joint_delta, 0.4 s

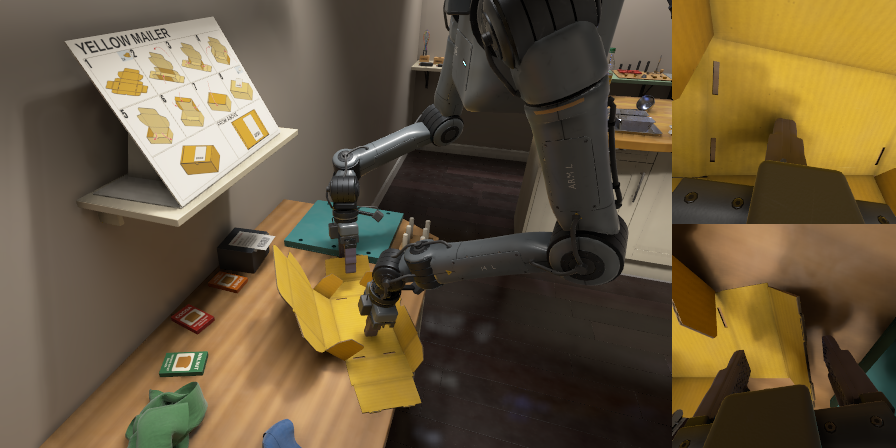R joints 1 22 -28 85 -64 -55 72, 301 -139 875, -7 20 -98, 31 -93 -21, 76. L joints -29 2 -26 92 12 -52 31, 220 73 836, 18 -14 -97, 31 -93 19, 0. Torso joints 765. Base. Camera 195 824 1569, 12 -85 -51, -99 -14 0

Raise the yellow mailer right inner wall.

R498502500505501498500463 L507498498479502520501500 T499 B500500500
